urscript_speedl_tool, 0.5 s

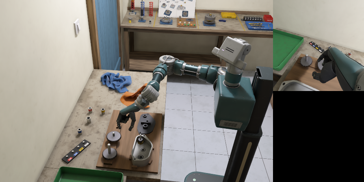R -65 964 1021, -13 90 -41, -98 -5 20, 23, tips 15 20 124, 15 73 125, 6 43 74, -10 41 66, -21 39 59. Base. Camera 1128, 0 58 81, 100 1 0

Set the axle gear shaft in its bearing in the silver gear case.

speedl(in_tool([0.036, 0.055, 0.042, -0.07, 0.02, 0.14]), a=5)
rq_move(193)
set_thumb([0.000, 0.000, 0.000])
set_index([0.000, 0.000, 0.000])
set_middle([0.000, 0.000, 0.000])
set_ring([0.000, 0.000, 0.000])
set_little([0.000, 0.000, 0.000])
set_base([0.000, 0.000, 0.000])
